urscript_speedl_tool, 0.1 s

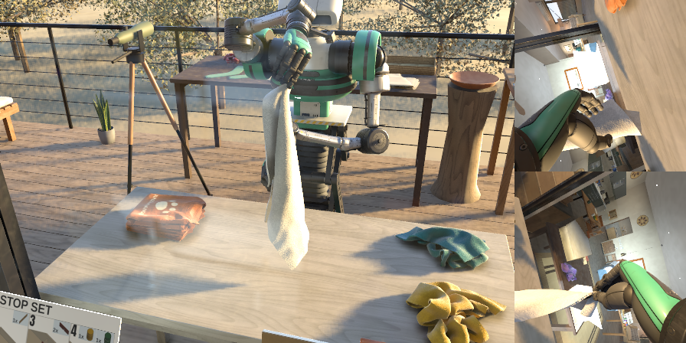R 64 353 1210, -46 83 -32, 28 -21 -94, 0, tips 14 41 125, 22 53 127, 5 42 122, -12 47 122, -28 49 110. L 53 728 1348, 35 47 -81, 91 1 40, 50, tips 15 -14 124, 21 -79 125, 4 -79 125, -12 -80 122, -27 -82 109. Base. Camera 1733, -2 45 89, 100 4 0

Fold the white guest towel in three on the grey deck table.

speedl(in_tool([0.000, 0.000, 0.000, 0.00, 0.00, 0.00]), a=5) # right
rq_move(255) # right
set_thumb([0.000, 0.000, 0.000]) # right
set_index([0.000, 0.000, 0.000]) # right
set_middle([0.000, 0.000, 0.000]) # right
set_ring([0.000, 0.000, 0.000]) # right
set_little([0.000, 0.000, 0.000]) # right
speedl(in_tool([0.000, 0.000, 0.000, 0.00, 0.00, 0.00]), a=5) # left
rq_move(122) # left
set_thumb([0.000, 0.000, 0.000]) # left
set_index([0.000, 0.000, 0.000]) # left
set_middle([0.000, 0.000, 0.000]) # left
set_ring([0.000, 0.000, 0.000]) # left
set_little([0.000, 0.000, 0.000]) # left
set_base([0.000, 0.000, 0.00])
